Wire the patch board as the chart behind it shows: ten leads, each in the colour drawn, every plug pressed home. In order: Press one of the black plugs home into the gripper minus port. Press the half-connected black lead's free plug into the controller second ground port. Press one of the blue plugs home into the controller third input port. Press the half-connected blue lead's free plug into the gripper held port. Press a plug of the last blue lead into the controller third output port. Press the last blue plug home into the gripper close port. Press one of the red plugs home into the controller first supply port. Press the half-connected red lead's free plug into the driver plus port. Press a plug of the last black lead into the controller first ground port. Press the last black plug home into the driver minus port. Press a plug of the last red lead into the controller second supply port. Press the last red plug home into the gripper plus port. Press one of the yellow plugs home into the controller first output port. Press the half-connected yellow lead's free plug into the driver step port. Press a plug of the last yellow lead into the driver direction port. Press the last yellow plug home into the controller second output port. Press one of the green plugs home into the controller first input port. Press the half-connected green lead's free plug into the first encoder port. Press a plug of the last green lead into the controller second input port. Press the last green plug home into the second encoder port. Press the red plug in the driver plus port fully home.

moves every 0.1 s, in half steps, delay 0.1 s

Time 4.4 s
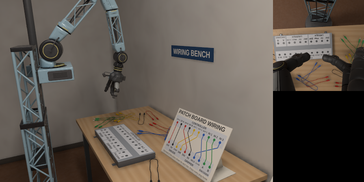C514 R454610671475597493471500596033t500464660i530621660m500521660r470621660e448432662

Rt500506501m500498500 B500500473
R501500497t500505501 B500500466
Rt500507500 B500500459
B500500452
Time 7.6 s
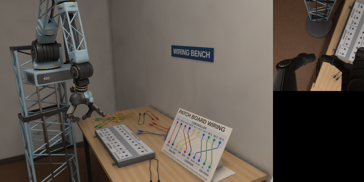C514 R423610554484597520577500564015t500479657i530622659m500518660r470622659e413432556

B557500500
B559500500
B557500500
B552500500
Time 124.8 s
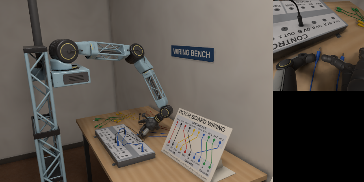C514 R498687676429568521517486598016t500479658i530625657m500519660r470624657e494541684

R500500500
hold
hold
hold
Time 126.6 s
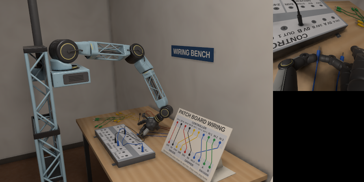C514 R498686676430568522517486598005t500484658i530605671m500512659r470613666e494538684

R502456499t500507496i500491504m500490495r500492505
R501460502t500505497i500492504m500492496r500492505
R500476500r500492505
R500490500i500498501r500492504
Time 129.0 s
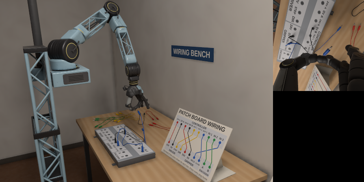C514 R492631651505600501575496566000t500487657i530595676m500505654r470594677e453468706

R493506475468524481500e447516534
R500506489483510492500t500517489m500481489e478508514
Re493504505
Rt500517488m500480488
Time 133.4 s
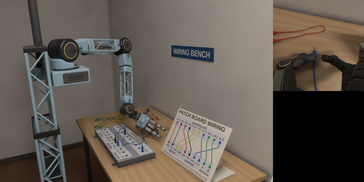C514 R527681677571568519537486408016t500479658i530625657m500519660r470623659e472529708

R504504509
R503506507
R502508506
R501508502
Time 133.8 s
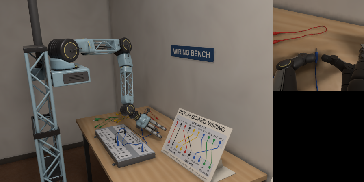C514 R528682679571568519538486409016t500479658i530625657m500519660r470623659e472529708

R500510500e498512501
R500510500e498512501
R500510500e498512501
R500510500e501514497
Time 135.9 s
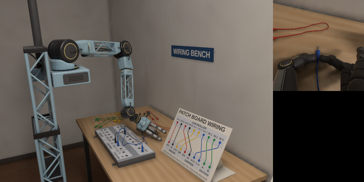C514 R528688679571568519538486409006t500483656i530619661m500512657r470619662e472534708

Rt500511495i500492506m500487494r500492506
R501502502503500501500t500511494i500492505m500486493r500491506
R501496502t500512494i500492505m500485493
R501488502i500492505m500484492
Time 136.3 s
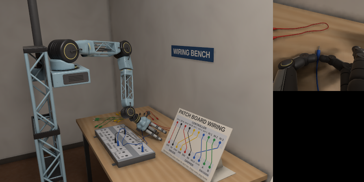C514 R528687679571568519538485409005t500484658i530608669m500512658r470615665e472534708

R501474502t500512493i500492505r500492505
R500460500i500492505m500483491r500492505
R502454499t500509495i500492504m500488494r500492505e497460503
R502460499t500506497m500493497r500492505
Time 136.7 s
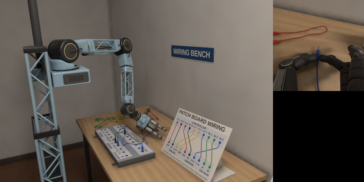C514 R528681679571568520538486409004t500484658i530600674m500512659r470606671e473529707

R500476500m500493496r500493504
Ri500497501r500496502
hold
hold
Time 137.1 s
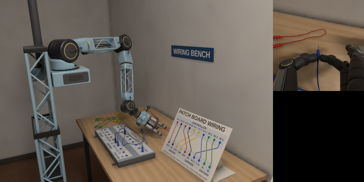C514 R528677679571568520539487409004t500484658i530595676m500512659r470598675e472524708

R501476502495500513500t500507496i500501500m500491495r500499500
R501452502490500526500t500508495m500489493e518394477
R503434503488500533500t500509494m500487492r500498500e512366473
R502434499487500536500t500511493m500484490r500498501e509368466
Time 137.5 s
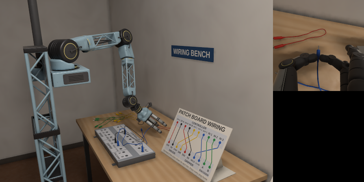C514 R528671679563576517540487409004t500485658i530595676m500512659r470597675e474513706

R502432504487500536500t500512492m500482488
R503432501485500537500t500514491m500479487
R502430499486498539500t500516489m500477484r500499500
R500424500484496539500t500517488i500499500m500475482
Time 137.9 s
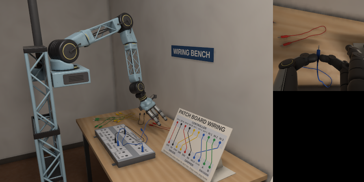C514 R528657680542590510543490410004t500484659i530595676m500512659r470595676e477487696

R500420500483496540500
R500420500483496540500t500519487m500474482
R500418500484494539500
R502412499482492538500
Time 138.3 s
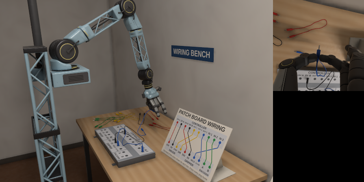C514 R527642679517599499548491413004t500484659i530594677m500512659r470595676e484465675

R499406498482492538500e509452426
R496404500482492538500e497464458
R494398501481490541500e489472479
R493386494478486540500
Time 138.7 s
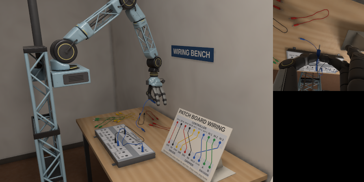C514 R525622678491599487555494417003t500484659i530594677m500511659r470595676e485454659

R493376488478484540500
R490364478474482540500m500476484
R488352466472478541500
R487358440470474537500t500520485m500478487e484472487
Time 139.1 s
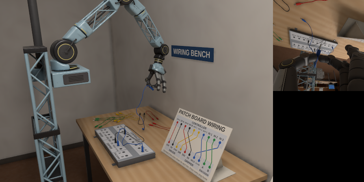C514 R523595674469590469566497425000t500487658i530594677m500505654r470595676e481447657

R489382404472470532500t500517489m500481489
R501418367478472525500
R510456373485480515500
R508484429m500480488
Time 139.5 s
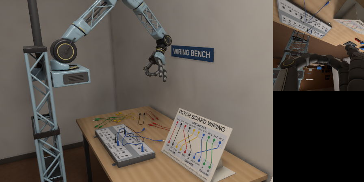C514 R522573649461576448580500440000t500488658i530594676m500506655r470595676e476439650

hold
hold
R500500500t500515490i500495502m500483490r500494502
Rt500511492i500491503m500488494r500491503
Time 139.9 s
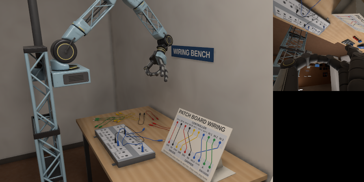C514 R522572647461575446580499441000t500488658i530594677m500506656r470595676e477439649

R498504501502500499500t500509493i500493503m500491495r500494503
R495520509505498496500t500503496i500509496m500498499r500509496
R493542514509498492500t500493499i500521490m500509503r500526487
R492568521516496487500t500488501i500528485m500515505r500531482
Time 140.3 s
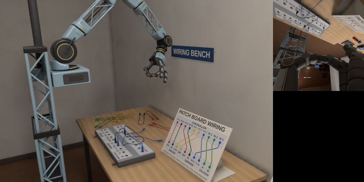C514 R522575648463577448581499441000t500487658i530593677m500506655r470593677e477439649

R489588529523494482500t500490501i500519489m500515505r500521487
R482604538529492476500t500494500i500516489m500508502r500514490
R480608544534490472500i500510491r500507494e506500489
R481604546537490471500i500508493e510502483
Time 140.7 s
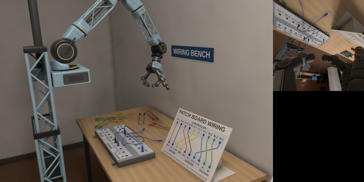C514 R519595655476588460583497445019t500478658i530619662m500520660r470622660e478440651

R482596543540490472500t500501500m500499500r500502498
R480590544541490474500
R480584544539490474500
R482578543539490474500m500499500
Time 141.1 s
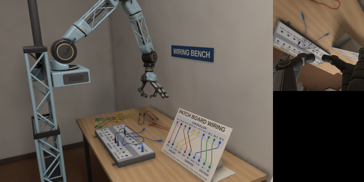C514 R516616665496598483587495451018t500478658i530625657m500520660r470624657e480442650

R483568540539490474500
R482560538537490475500t500501500m500499500
R480556539538488477500
R481552541542488477500e535556515
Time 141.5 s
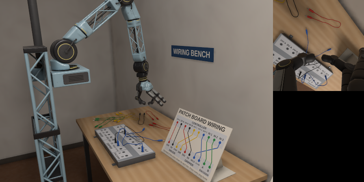C514 R512632675515598512590492457016t500479658i530625657m500519660r470624657e483451658

R483548542544488476500e557568486
R484548539543488475500e575584463
R485550537542488477500e580600459
R485552537540488481500e574612466
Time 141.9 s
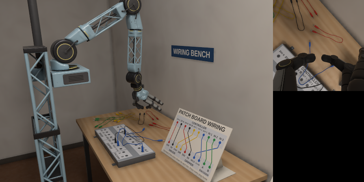C514 R509642685528587541592489463016t500479658i530625657m500519660r470624657e496467654

R484554538539488483500e570622470
R486566532533490486500
R491582524524492490500
R493594518518496492500
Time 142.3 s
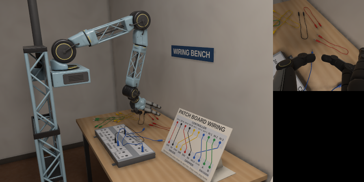C514 R507656692532573561594487467016t500479658i530625657m500519660r470624657e508493651

R493598514513496494500e526630500
R493596509507498497500
R496582506506500498500
R499564503
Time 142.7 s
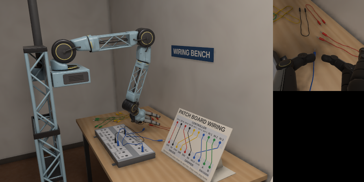C514 R506673695532568566594486468016t500479658i530625657m500519660r470624657e512512651

R499542498
R500524500
R500510500
hold
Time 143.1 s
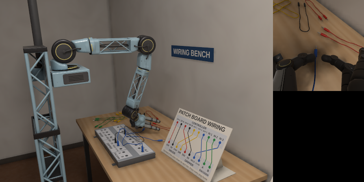C514 R506681695533567566594486467016t500479658i530625657m500519660r470624657e513523650

hold
hold
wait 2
R500500504500498500500
R500500509
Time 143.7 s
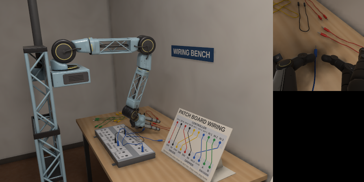C514 R506681695533567566594486468016t500479658i530625657m500519660r470624657e513524650

R498500512
R498502512
R500502511
R500502509
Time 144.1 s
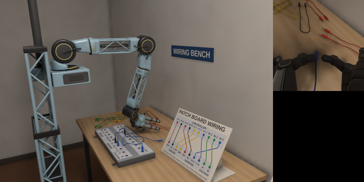C514 R506682697532567566594486468016t500479658i530625657m500519660r470624657e512524651

R499504507500498500500
R498508505
R499510503
R501510502
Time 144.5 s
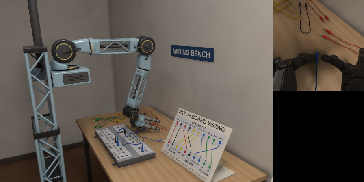C514 R506683699532567567594486469016t500479658i530625657m500519660r470624657e512525652

R500510500
R500510500e497510508
R500510500
R500510500
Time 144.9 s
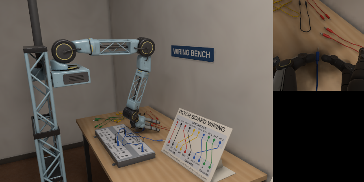C514 R506685699532567567594486469016t500479658i530625657m500519660r470624657e512527653

R500510500
R499510498
R499510498
R500512500
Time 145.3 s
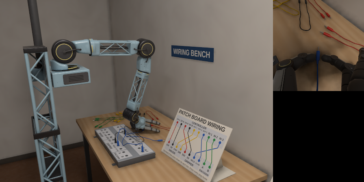C514 R506687699532567567594486469016t500479658i530625657m500519660r470624657e512529653

R500500500
hold
hold
hold
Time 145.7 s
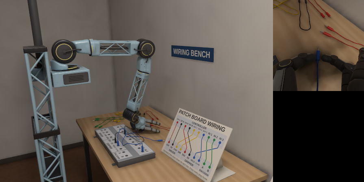C514 R506687699532567567594486469015t500480657i530625657m500519660r470624657e512529653

hold
Rt500500501
hold
R500502500m500499500
R500506500t500502499i500498502m500495498r500498502
R500508500t500505497i500493506m500490495r500493505
Rt500509496i500493506m500485492r500493506
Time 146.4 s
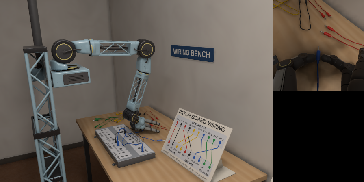C514 R506688699532567567594486469011t500481657i530624658m500516659r470624658e512530653

Rt500510495i500492506m500485492r500492506
R502504499t500510496i500492506
R502498499t500511495i500492506m500486493r500492506
R500490500i500492505r500492506
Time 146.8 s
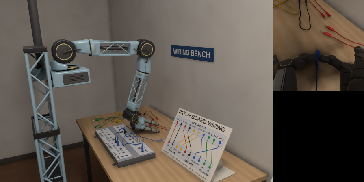C514 R506688699532568566594486469005t500483657i530614666m500512657r470620661e512530653

R501476502t500512494i500492505m500485492r500492506
R500462500i500492505m500484492r500492505
R502454499t500510495i500492505m500487493r500492505
R500456500t500506497i500492505m500491496r500492505
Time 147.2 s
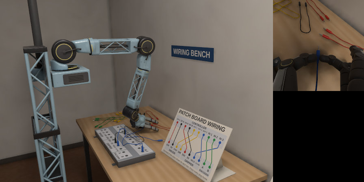C514 R506682699532567567594486469005t500484658i530604672m500512659r470610668e512525653

R501470502500500500500t500505497i500494503m500493496r500492505
Ri500497501r500492505
Rr500491504
Ri500498500r500492504
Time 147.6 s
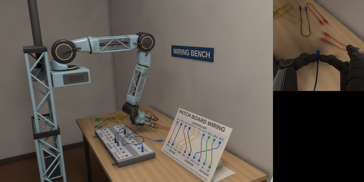C514 R506677699532568566594486469005t500484658i530597675m500512659r470599674e512519652

Rm500492496r500495502
R502486499494500502500t500507496m500489494r500499501
R506470498487500506500
R509450496480502509500t500509495m500487493e486408508
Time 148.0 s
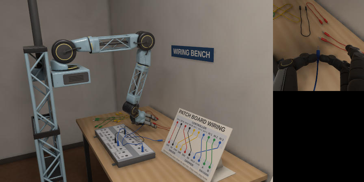C514 R506675699531570565594486469005t500484658i530595676m500512659r470595676e512517653

R511434495472502510500t500511494m500484491r500499500e485386487
R515424495468502512500t500512492m500482488e483370475
R515420494467500514500t500514491m500479487e466368493
R513420494467500514500t500516489m500477484e447370523
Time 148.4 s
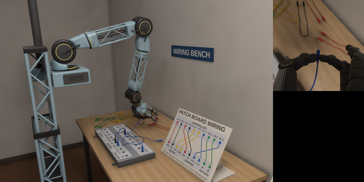C514 R509662697527583550595488470004t500484658i530595676m500512659r470594676e509495651

R513418499466500512500t500517489m500475483
R514414498464500513500t500518488i500499501m500474483
R515410495463500514500
R517404495459500516500
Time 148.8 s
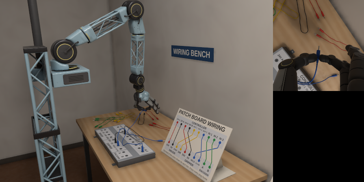C514 R511645696518594529596490472004t500484659i530595676m500511659r470594676e496469657

R518398497456500515500
R519394498456498515500
R519396498454498515500
R520396496452498514500
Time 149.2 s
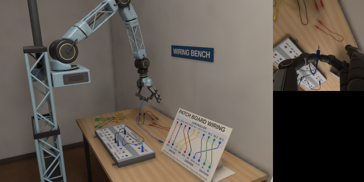C514 R514624694507600501597493475004t500484659i530594677m500511659r470594676e476450668

R518396497452498514500
R518394497452496514500
R519394494454496514500
R519394494456494510500
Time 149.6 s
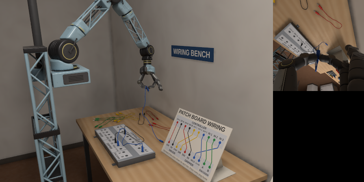C514 R518599691496594466598497479004t500484659i530594677m500511659r470594676e460443679

R517394495460494509500
R517394495465494509500
R518394492471494508500
R518394490475494507500
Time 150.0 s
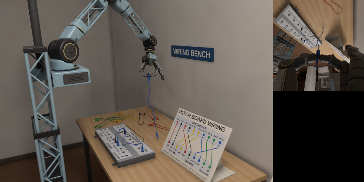C514 R521579690493584447599498483004t500484659i530594677m500511659r470594676e456442682

R516392491476494504500
R517392493477494503500
R516392491480494504500
R517398488483494505500
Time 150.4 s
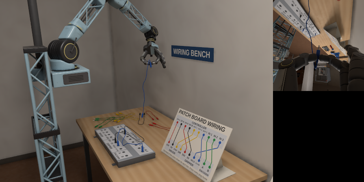C514 R524554687493575434599499488004t500484659i530594677m500511659r470594676e450437680

R516404491486494504500
R510418493490496502500
R509432496492496501500
R507452495
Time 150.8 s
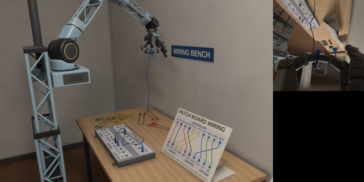C514 R527537686494570429600500491004t500484659i530594677m500511659r470594676e448434678

R505470496t500519486
R504484498t500518488m500478486
R502494499t500514490i500497501m500483490r500497502
Rt500511492i500495502m500488493r500495502
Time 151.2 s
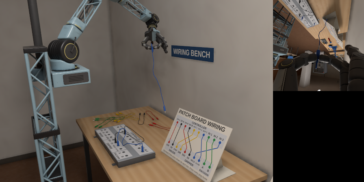C514 R527532685494569428600500492004t500484659i530594677m500511659r470594676e447432677

Rt500510493i500498501m500489494r500497501
Ri500501500r500501500
Ri500502499r500503499
hold
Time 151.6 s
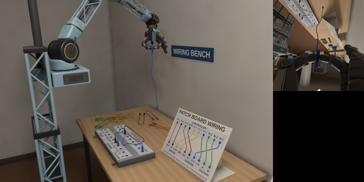C514 R527532685494569428600500492004t500484659i530592678m500512660r470592677e447432677

hold
Ri500502499r500501499
hold
hold
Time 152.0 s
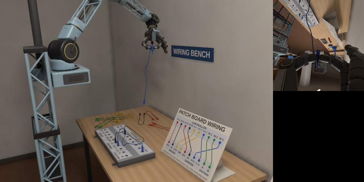C514 R527532685494569428600500492004t500484659i530594677m500512660r470594676e447432677

hold
hold
hold
hold
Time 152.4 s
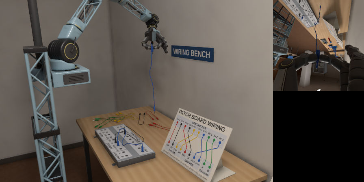C514 R527532685494569428600500492004t500484659i530594676m500512660r470594676e447432677

hold
hold
hold
hold
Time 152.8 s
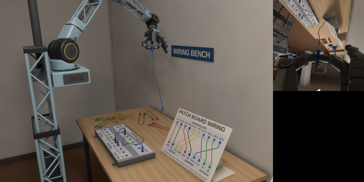C514 R527532685494569428600500492004t500484659i530594676m500512660r470594676e447432677

hold
hold
hold
hold
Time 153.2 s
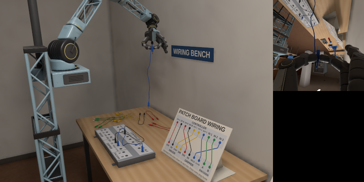C514 R527532685494569428600500492004t500484659i530594676m500512660r470594676e447432677

hold
hold
hold
hold
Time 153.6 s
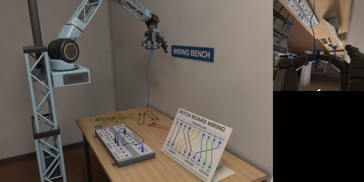C514 R527532685494569428600500492004t500484659i530594676m500512660r470594676e447432677

hold
hold
hold
hold
